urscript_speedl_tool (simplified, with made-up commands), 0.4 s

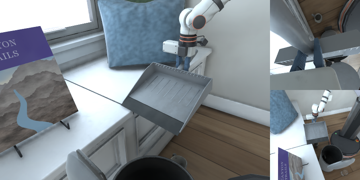R 191 314 674, -1 100 -1, 73 0 -69, 24. Camera 925, -3 50 87, 100 5 0

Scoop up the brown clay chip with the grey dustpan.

speedl(in_tool([0.090, -0.003, 0.026, 0.01, -0.11, 0.02]), a=5)
rq_move(255)
